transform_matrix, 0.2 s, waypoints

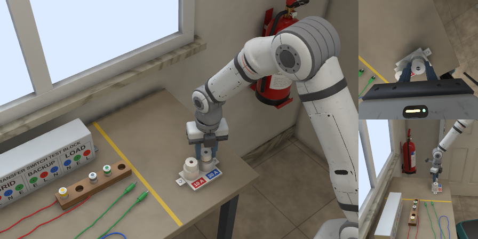R 546 -105 68, -1 0 -100, -67 -74 1, 34. Camera 93 595 1047, 44 -55 -71, -78 -62 0
matrix: 0.738 -0.675 -0.010 0.546 -0.675 -0.738 0.001 -0.105 -0.008 0.006 -1.000 0.068; gripper: 0.034

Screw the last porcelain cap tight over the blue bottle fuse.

matrix: 0.330 -0.944 -0.007 0.546 -0.944 -0.330 0.002 -0.105 -0.004 0.006 -1.000 0.068; gripper: 0.000
